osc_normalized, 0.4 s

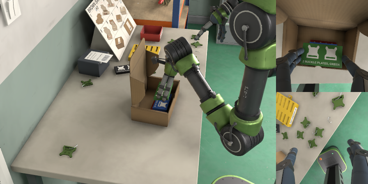R 455 -321 132, 27 14 -95, -44 -86 -25, 126, tips 0 -75 145, 12 74 147, -12 74 147. L 428 100 96, 22 8 -97, 37 -93 1, 101, tips 0 60 146, 12 -55 147, -12 -61 146. Base. Camera -135 1006 868, 49 -64 -60, -80 -60 -1

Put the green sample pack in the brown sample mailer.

[0.000, 0.000, 0.000, 0.000, 0.000, 0.000, -1.00, 0.000, 0.000, 0.000, 0.000, 0.000, 0.000, 0.000, 0.000, 0.000, 0.032, 0.008, -0.228, 0.007, -0.009, -0.002, -0.37, 0.000, 0.000, 0.000, 0.000, 0.000, 0.000, 0.000, 0.000, 0.000, 0.000, 0.000, 0.000]
